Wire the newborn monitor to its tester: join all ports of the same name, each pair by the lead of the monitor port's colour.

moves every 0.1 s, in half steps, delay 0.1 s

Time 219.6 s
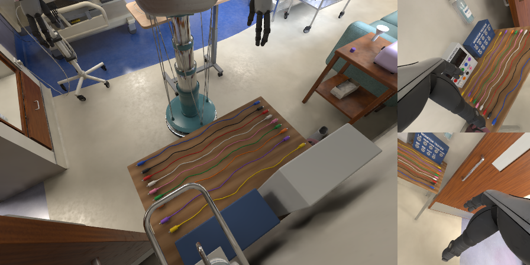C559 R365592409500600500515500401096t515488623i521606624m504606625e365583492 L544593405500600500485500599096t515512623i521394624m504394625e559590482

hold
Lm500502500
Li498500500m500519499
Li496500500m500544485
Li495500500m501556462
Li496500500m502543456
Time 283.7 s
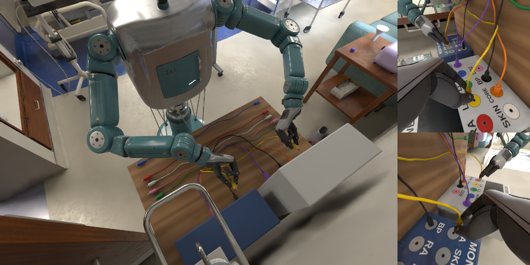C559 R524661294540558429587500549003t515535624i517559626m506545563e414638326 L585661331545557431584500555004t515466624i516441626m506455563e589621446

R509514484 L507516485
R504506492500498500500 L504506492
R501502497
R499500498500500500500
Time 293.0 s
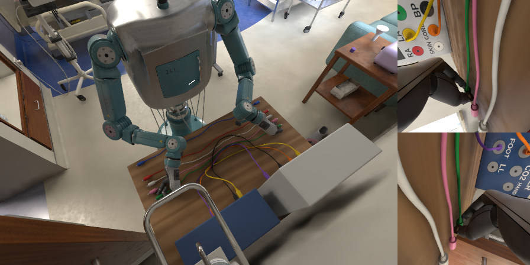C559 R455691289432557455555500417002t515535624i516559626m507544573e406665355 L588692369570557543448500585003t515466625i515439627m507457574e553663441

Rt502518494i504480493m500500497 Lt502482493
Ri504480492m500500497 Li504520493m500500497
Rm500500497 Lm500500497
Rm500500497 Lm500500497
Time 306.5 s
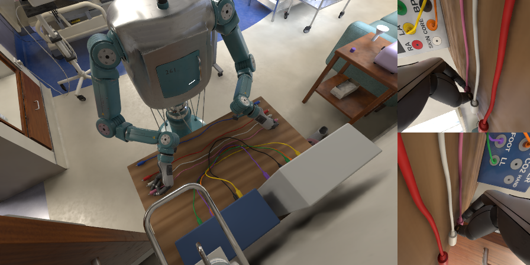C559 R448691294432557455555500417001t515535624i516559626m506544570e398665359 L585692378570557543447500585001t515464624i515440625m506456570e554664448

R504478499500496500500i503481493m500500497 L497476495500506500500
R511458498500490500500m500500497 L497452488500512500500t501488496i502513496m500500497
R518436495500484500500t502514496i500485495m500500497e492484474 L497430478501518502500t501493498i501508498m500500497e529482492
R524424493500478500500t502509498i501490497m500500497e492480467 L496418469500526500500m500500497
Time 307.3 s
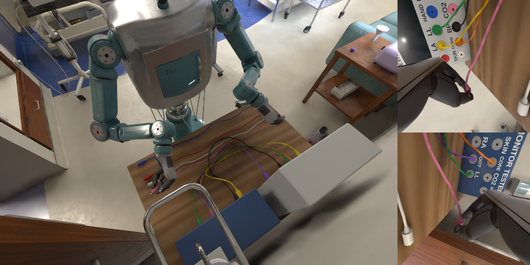C559 R456670291445557440574500432003t515534625i516559626m506545563e396660350 L584669368578558522473499596002t515464624i515439626m507456564e563658446

R534452486500466500500t502510497 L484454452500538500500t501493498i502509498
R531462486500466500500 L482464452500538500500i501508498
R530472487500466500500 L479470451500538500500
R530476487499464498500 L476476451498540501500
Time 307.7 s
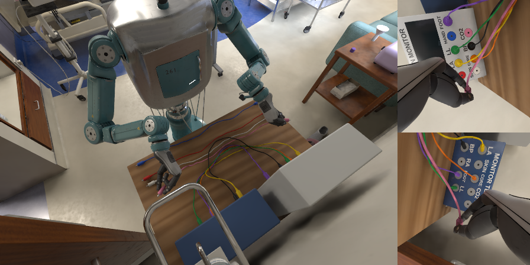C559 R464660288461557428588500453003t515534625i516559626m506545563e394655344 L581658357582558500500499600003t515465624i516440626m507455563e568653443

R529482485500464500500 L473482450498540501500
R529486485500464500500t501510497 L473486450500538500500t501490497i501509497
R528492484502466499500 L473490450500538500500t501492497i501508497
R526496485502466499500t501511497 L473494450498538501500t501490497i501509497
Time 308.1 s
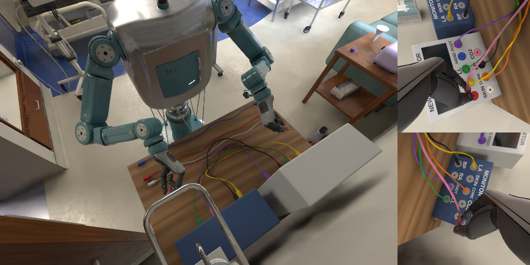C559 R471655285481557420597500477003t516534625i516559626m506545563e390649340 L575654345578558477529499596003t515465624i516440626m507455563e571650441

R526496485500464500500t501510497 L472496449498540501500t502489496i502511496
R526498485500464500500 L472500449500540500500t501487496i502513496
R526500482500466500500t501512496i502489496 L475504449500538500500t502485495i503514495
R526502485502466499500t501511497 L475512449500538500500t502484494i503516494
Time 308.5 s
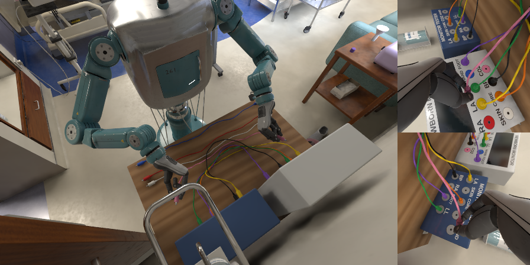C559 R476654282499557418600501500003t515534625i516559626m506545563e386643337 L569653335570558458552500586002t515465624i516440625m507455563e574646438

R526504485502464499500 L475522449500540500500t502483494i503517494
R526506482500464500500t501512496i502488496 L479538451498538501500
R525508480500464500500t501514495i502486495 L486564459498534501500
R524514481502466499500t501513496i501488496 L493584466500528500500
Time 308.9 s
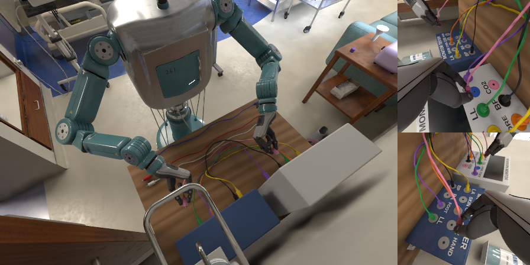C559 R484655278523558421596501528003t515534625i516559626m506545563e384636332 L563658322554557438576500566002t515464624i517440626m507455563e576642434

R521524481502470499500t502514495i502486495 L501586477500518500500
R518534480499476498500t501510497i501490497 L507576485500510500500
R515536480499484498500 L508564490500506500500t502485495i501515494
R513530479500490500500 L508548487500504500500t502490497i500510496
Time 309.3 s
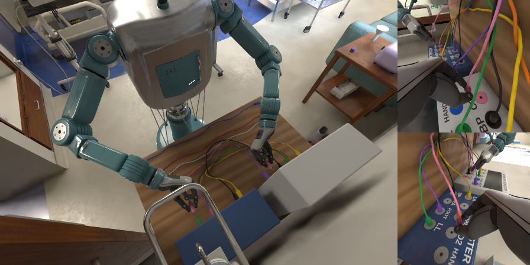C559 R488659274538558428589500546002t515535625i516559626m506545563e387632329 L562673317545557431584500554002t515464624i517440626m507455563e575642431

R512520482 L507530485t502493498i500507497
R508512487 L508514487t500493498i501508498
R505504494 Lt500493498
L502502499
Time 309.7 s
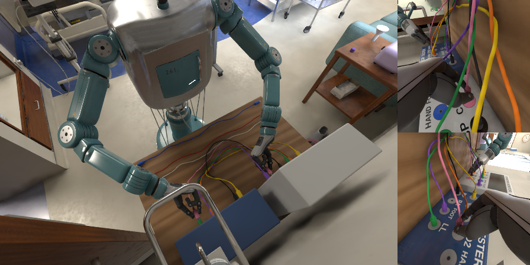C559 R491665270542558430586500552003t515535625i516559626m506545563e391634328 L564682314543557430585500552003t516465624i516440625m507455563e574642428

hold
hold
R503500493 L499500496500502500500
R505500489 L502498492
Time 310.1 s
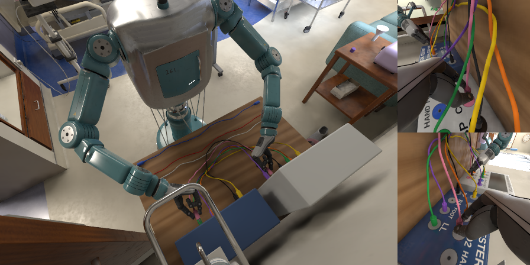C559 R491665270542558430586500552003t515535625i516559626m506545563e392634328 L564683313543557430585500552003t515465624i515440626m507455562e574642428

R507500488 L503498491
R506500491 L504500492
R504500492 L504500492
R503500493 L504498492
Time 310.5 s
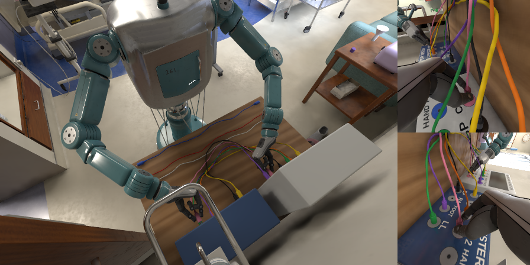C559 R493665268542557430586500552003t515535625i516559626m506545563e394634327 L565682312543557430586500552003t515465624i515440626m507455562e574640426

R503498493 L505496494
R502496492 L507496493t501490497i502510497
R502498492i502489497 L507498493t501489497i502512496
Rt500512496i502487496 L505500494500500500500t500487496i502514495
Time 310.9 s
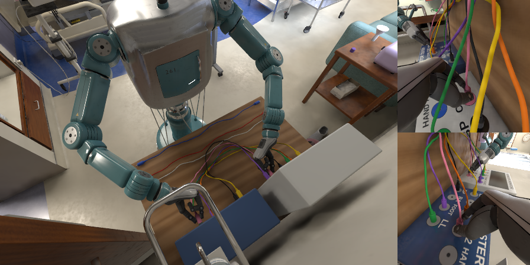C559 R493664266542558430586500552003t516535625i516559626m506545563e395634327 L565682311542557430586500552002t516465624i516440626m507455562e574640425

Rt501514496i503486495 Lt500485495i502515494
Rt501515495i503484494 Lt500484494i502516494
Rt501521492i503479491 L507500495t501478492i504521492m500500501
R502500492t503533484i505467483m500500501 L508500494t503467484i507532484
